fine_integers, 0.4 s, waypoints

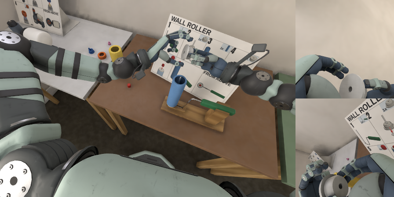R 464 -40 305, -11 97 22, 85 21 -48, 30, tips 13 17 105, 20 60 106, 6 59 105, -8 36 47. L 463 -22 311, 11 -97 -23, -69 9 -71, 63, tips 13 -1 105, 20 -77 105, 5 -77 106, -8 -34 55. Base. Head 13 61. Camera 118 15 597, 47 11 -87, 23 -97 0
46436,-4019,30506,-11567,-7722,-7942,3005,1323,1661,10463,1993,5954,10579,555,5899,10543,-838,3578,4727,46283,-2150,31140,9212,-19991,16577,6309,1252,-142,10470,1965,-7696,10549,508,-7726,10561,-823,-3357,5531,0,0,0,2339,10619

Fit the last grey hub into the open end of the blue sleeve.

46422,-3974,30522,-11569,-7723,-7942,1651,1375,3163,10165,1915,5181,10348,535,5146,10318,-834,3487,4805,46313,-1986,31196,9328,-19979,16452,6305,1257,-135,10469,1960,-7743,10545,504,-7743,10562,-825,-3362,5475,34,-7,-2,2331,10612
